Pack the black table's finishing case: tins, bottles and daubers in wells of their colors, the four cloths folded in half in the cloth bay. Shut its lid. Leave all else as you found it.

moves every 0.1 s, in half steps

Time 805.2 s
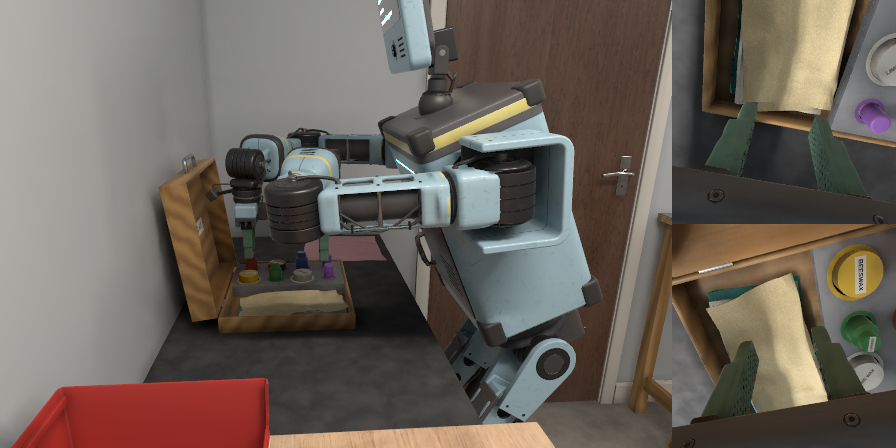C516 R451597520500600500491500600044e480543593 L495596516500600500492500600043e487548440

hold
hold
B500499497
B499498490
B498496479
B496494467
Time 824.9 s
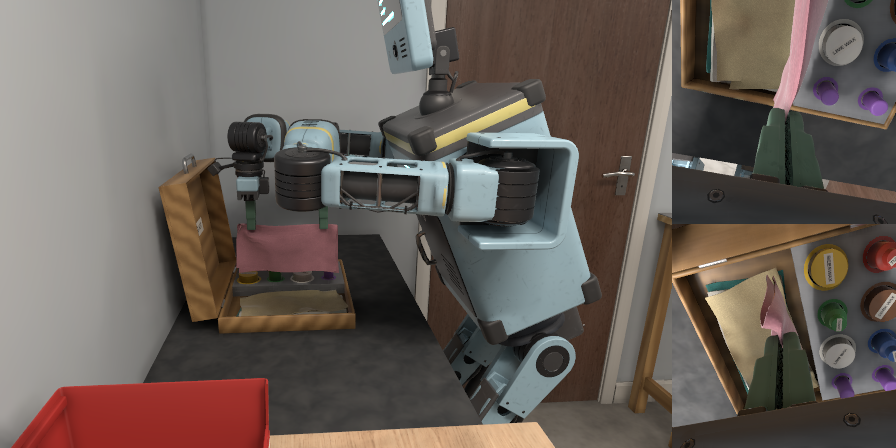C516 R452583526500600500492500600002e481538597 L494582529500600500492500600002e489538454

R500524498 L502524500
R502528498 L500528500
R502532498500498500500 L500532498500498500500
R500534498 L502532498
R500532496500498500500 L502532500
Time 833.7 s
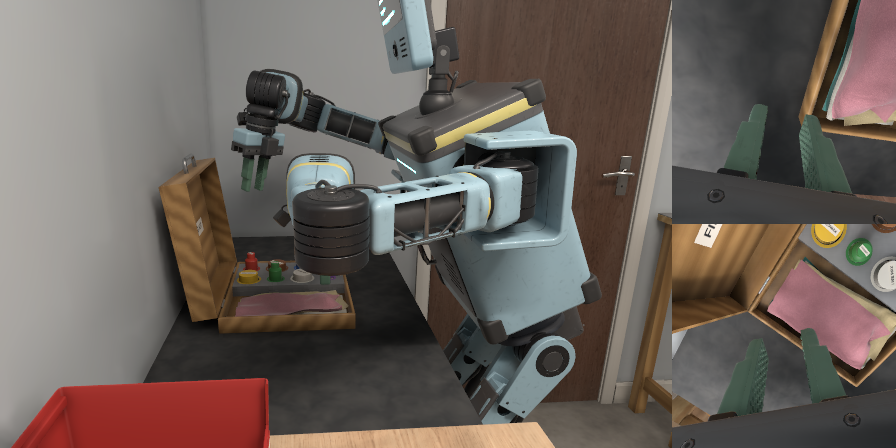C516 R456556511482598501560510579028e481516586 L497594478499599510492490599028e503543395

R492448528489530509500 L498494474
R490448527487530509500 L498496474496500500500
R490448527487528511500 L500496474
R490448527489528511500 L500496474496500500500
R488452525489530511500 L498494474496500500500
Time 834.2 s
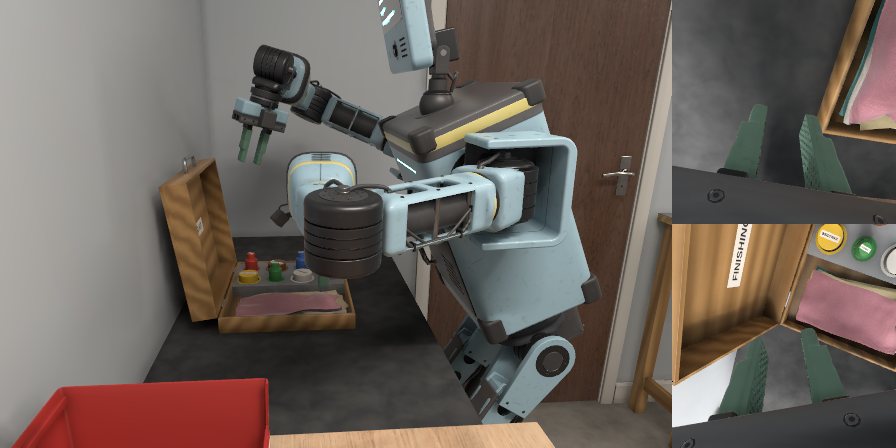C516 R454540519470595496579527556028e485511594 L496592470499600507492493599028e506542390

R487456523489530509500 L498496474496500500500
R483462523489528509500 L498496474
R477468521489528511500 L498496474496500500500
R461470520489526513500e511486511 L498494474
R445474523489524513500 L498494474496500500500
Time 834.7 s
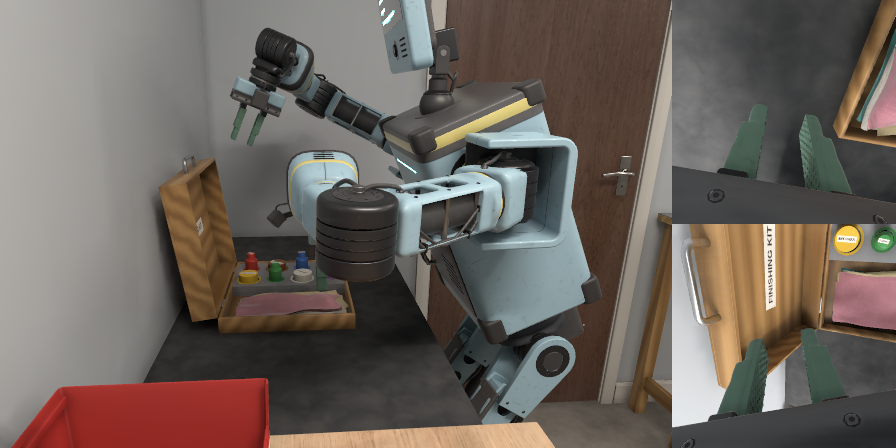C516 R449530524461592496587538532028e489507598 L496591463500600504492496600028e510541385

R429486522489522513500 L498496474
R419500515489520513500 L497496476496500500500
R423508510491516512500 L499496478
R438510506493512510500 L499496482498500500500
R456506503496508508500 L499498488
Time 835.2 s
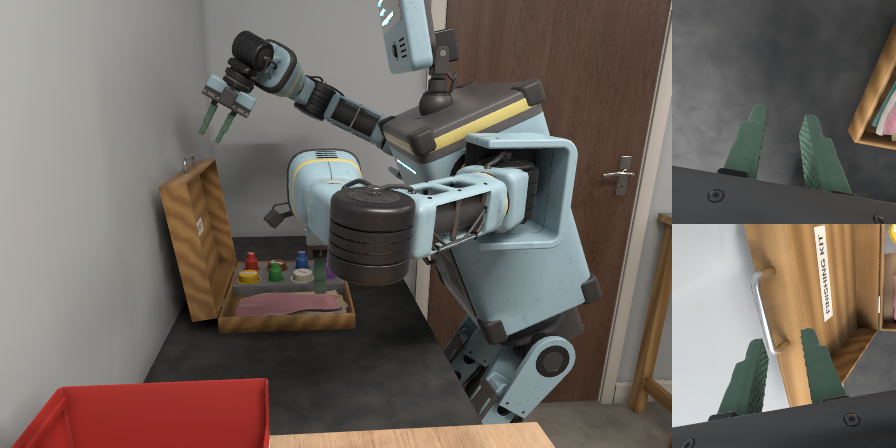C516 R428529529450586496586551511028e487509597 L495590456500600501492499600028e514540381

R472504502496506504500 L498498492
R486504501
L500500498
R500500500500500502500
hold
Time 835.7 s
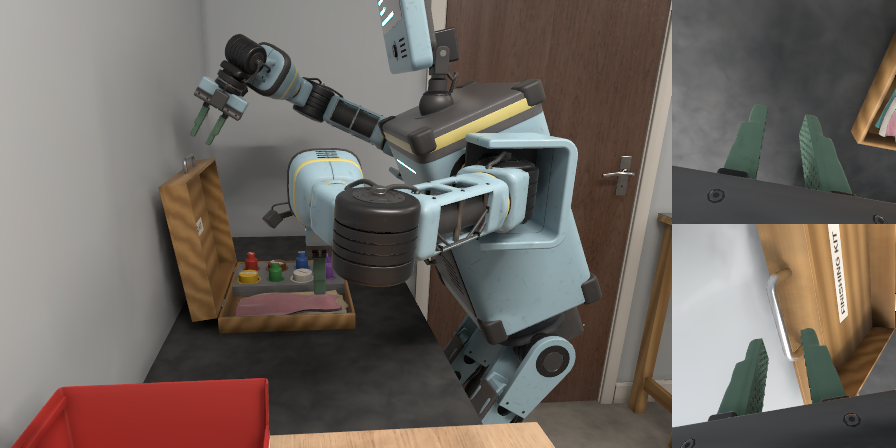C516 R424530529448585495585552507028e486510596 L495590455500600501492499600028e515540380

hold
R498500500
R496500500 B499500500
R494500500 B497500500
R490500499 B494500500
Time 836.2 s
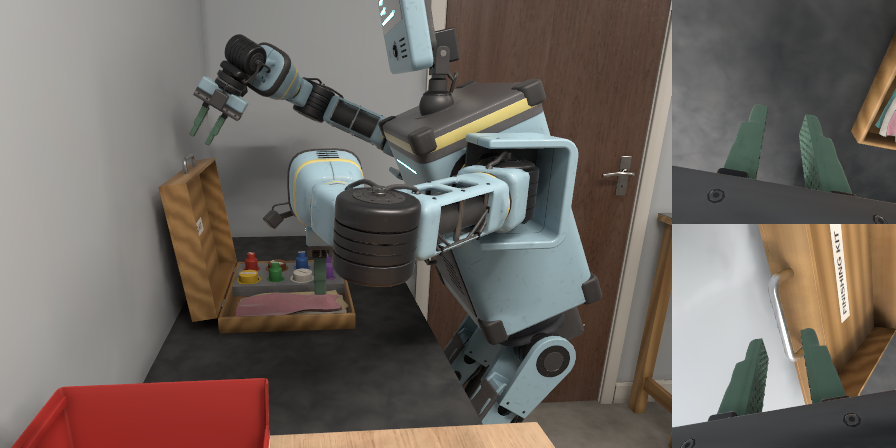C516 R423530529447585495585553507028e487510596 L495590455500600501492499600028e515540381

R486498497 B492500500
R484498497 B491500500
R480500499 B489500499
R474502498 B487500499
R474500498 B486500500
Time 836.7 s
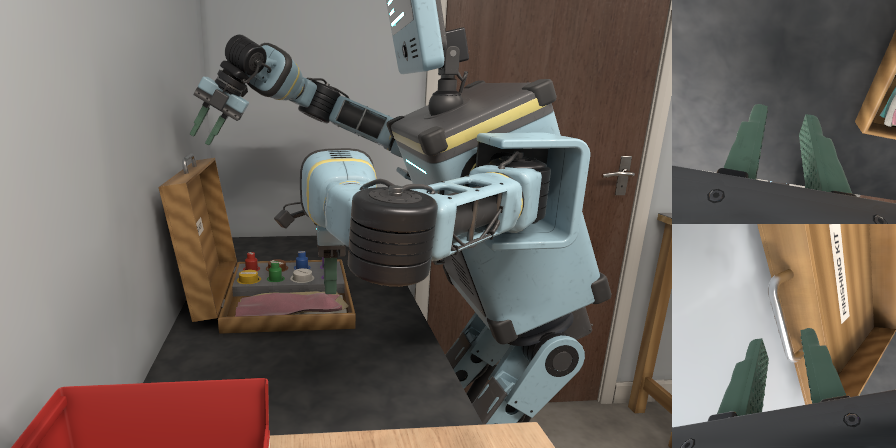C516 R423530529448585495585553507028e491511594 L501590456500600501492499600028e521540381

R474498496 B486500500
R470500496 B485500500
R468502496 B484500500
R468500498 B484500500
R470498498 B485500499
